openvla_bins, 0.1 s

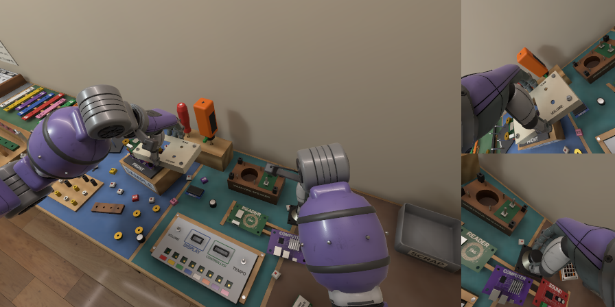R 170 128 609, -4 83 55, 43 -49 76, 24, tips 15 28 124, 24 66 125, 6 67 125, -10 43 56. L -151 -12 628, -4 62 79, -46 69 -57, 75, tips 14 -3 125, 21 -93 126, 3 -92 125, -13 -91 121. Base. Camera 630, -7 -67 -74

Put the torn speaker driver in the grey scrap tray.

144 129 124 132 133 130 24 128 128 128 128 128 128 128 128 128 128 128 128 128 128 128 128 128 128 159 128 128 128 128 128 128 128 128 128 128 128 128 128 128 128
